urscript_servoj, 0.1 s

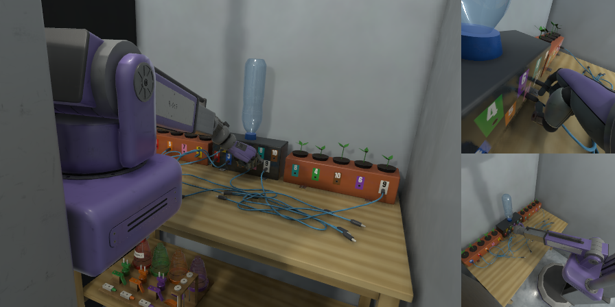R joints -8 72 173 -51 -62 123, 771 -35 42, 42 -6 -91, 5 -99 9, 0, tips 13 34 104, 18 63 104, 7 33 70, -8 28 64, -18 31 56. Torso joints 705. Base. Camera -305 -371 444, 89 35 -30, 38 -92 5
servoj([-0.1377, 1.2654, 0.173, -0.8892, -1.0897, 2.1460])
rq_move(255)
set_thumb([0.013, 0.034, 0.104])
set_index([0.018, 0.063, 0.104])
set_middle([0.007, 0.033, 0.070])
set_ring([-0.008, 0.028, 0.064])
set_little([-0.018, 0.031, 0.056])
set_torso([0.705])
set_base([0.000, 0.000, 0.0000])

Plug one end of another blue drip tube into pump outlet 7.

servoj([-0.0897, 1.2623, 0.103, -0.8219, -0.8585, 1.8814])
rq_move(235)
set_thumb([0.016, 0.028, 0.104])
set_index([0.017, 0.068, 0.105])
set_middle([0.007, 0.035, 0.078])
set_ring([-0.008, 0.029, 0.070])
set_little([-0.018, 0.032, 0.067])
